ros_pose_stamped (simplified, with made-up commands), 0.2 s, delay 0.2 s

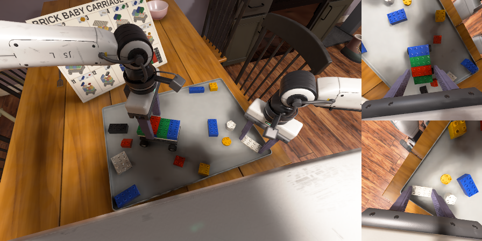R 315 -312 777, 0 0 -100, 84 55 0, 62. L 424 0 853, 0 0 -100, -92 39 0, 76. Base. Head -14 57. Camera 138 -17 1290, 53 -13 -84, -24 -97 0
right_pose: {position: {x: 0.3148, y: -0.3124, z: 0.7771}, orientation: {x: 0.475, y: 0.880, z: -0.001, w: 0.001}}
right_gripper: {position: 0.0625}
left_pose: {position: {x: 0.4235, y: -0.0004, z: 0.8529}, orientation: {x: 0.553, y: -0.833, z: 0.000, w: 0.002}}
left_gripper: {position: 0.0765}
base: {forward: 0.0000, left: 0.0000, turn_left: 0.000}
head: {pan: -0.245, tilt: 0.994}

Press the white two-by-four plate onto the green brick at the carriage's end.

right_pose: {position: {x: 0.3148, y: -0.3127, z: 0.7771}, orientation: {x: 0.475, y: 0.880, z: -0.001, w: 0.002}}
right_gripper: {position: 0.0525}
left_pose: {position: {x: 0.4231, y: 0.0077, z: 0.8708}, orientation: {x: 0.576, y: -0.818, z: 0.000, w: 0.002}}
base: {forward: -0.0001, left: 0.0000, turn_left: 0.000}
